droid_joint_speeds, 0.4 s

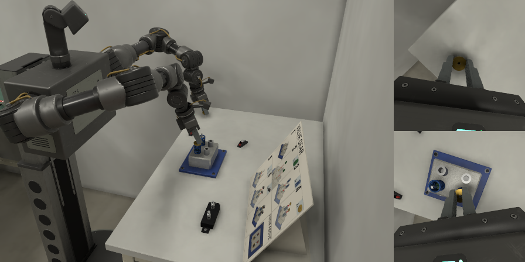R joints 110 -12 -103 89 -66 -1 -17, 504 128 122, 31 18 -93, 51 -86 0, 13. L joints 118 83 -130 117 -71 -19 -22, 404 566 19, 25 19 -95, 60 -80 0, 26. Torso joints 723. Base. Camera 848 -981 830, -26 83 -50, 95 30 0

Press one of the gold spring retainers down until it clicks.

[0.01, 0.00, 0.00, 0.01, 0.00, 0.00, 0.01, 0.88, 0.00, -0.01, 0.01, -0.01, 0.00, 0.01, 0.00, 1.00, 0.000, 0.000, 0.000, 0.000]
